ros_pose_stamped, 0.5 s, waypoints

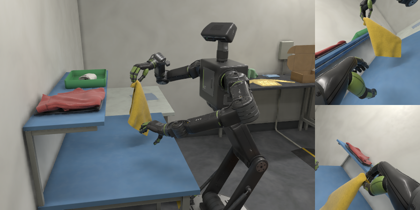R 503 -84 1208, 49 29 -83, 71 42 56, 3, tips 17 41 123, 21 60 125, 4 58 125, -13 54 122, -28 56 109. L 483 195 987, 34 -46 -82, -48 66 -58, 67, tips 15 -6 124, 21 -88 125, 4 -88 125, -12 -89 122, -27 -89 109. Base. Camera 719 1440 1574, -20 -93 -31, -98 22 -1
right_pose: {position: {x: 0.5029, y: -0.0841, z: 1.2085}, orientation: {x: 0.475, y: 0.829, z: 0.256, w: 0.147}}
right_gripper: {position: 0.0033}
right_thumb: {thumb_x: 0.0169, thumb_y: 0.0409, thumb_z: 0.1226}
right_index: {index_x: 0.0208, index_y: 0.0605, index_z: 0.1255}
right_middle: {middle_x: 0.0039, middle_y: 0.0581, middle_z: 0.1247}
right_ring: {ring_x: -0.0128, ring_y: 0.0538, ring_z: 0.1218}
right_little: {little_x: -0.0277, little_y: 0.0560, little_z: 0.1094}
left_pose: {position: {x: 0.4833, y: 0.1952, z: 0.9872}, orientation: {x: -0.294, y: 0.907, z: -0.287, w: 0.096}}
left_gripper: {position: 0.0673}
left_thumb: {thumb_x: 0.0149, thumb_y: -0.0057, thumb_z: 0.1243}
left_index: {index_x: 0.0211, index_y: -0.0878, index_z: 0.1255}
left_middle: {middle_x: 0.0041, middle_y: -0.0882, middle_z: 0.1252}
left_ring: {ring_x: -0.0125, ring_y: -0.0891, ring_z: 0.1218}
left_little: {little_x: -0.0267, little_y: -0.0890, little_z: 0.1092}
base: {forward: 0.0000, left: 0.0000, turn_left: 0.000}

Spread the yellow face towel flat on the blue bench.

right_pose: {position: {x: 0.5028, y: -0.0840, z: 1.2086}, orientation: {x: 0.474, y: 0.829, z: 0.256, w: 0.147}}
right_gripper: {position: 0.0000}
right_thumb: {thumb_x: 0.0162, thumb_y: 0.0485, thumb_z: 0.1198}
right_index: {index_x: 0.0211, index_y: 0.0532, index_z: 0.1230}
right_middle: {middle_x: 0.0040, middle_y: 0.0559, middle_z: 0.1238}
right_little: {little_x: -0.0276, little_y: 0.0560, little_z: 0.1094}
left_gripper: {position: 0.0675}
left_thumb: {thumb_x: 0.0150, thumb_y: -0.0054, thumb_z: 0.1240}
left_index: {index_x: 0.0210, index_y: -0.0882, index_z: 0.1250}
left_middle: {middle_x: 0.0040, middle_y: -0.0879, middle_z: 0.1252}
left_ring: {ring_x: -0.0125, ring_y: -0.0887, ring_z: 0.1218}
left_little: {little_x: -0.0280, little_y: -0.0913, little_z: 0.1081}
